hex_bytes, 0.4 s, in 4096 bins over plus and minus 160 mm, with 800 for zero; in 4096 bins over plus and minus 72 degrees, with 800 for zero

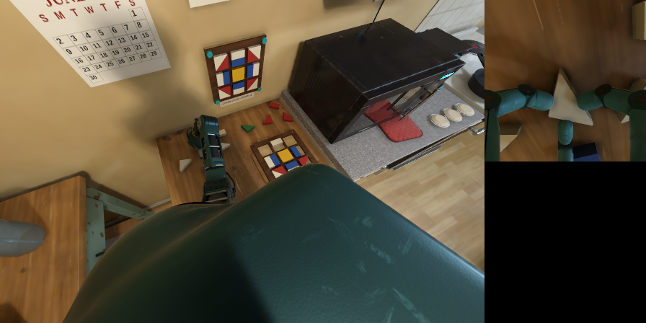R -195 731 444, 0 100 0, 93 0 -36, 30, tips 0 -24 136, 20 12 136, -20 12 137. Base. Head -46 62. Camera 742, 0 89 46, 100 0 0

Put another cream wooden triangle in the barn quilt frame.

8158366DC8007FF816E56800800800800800800800800800800800800800800
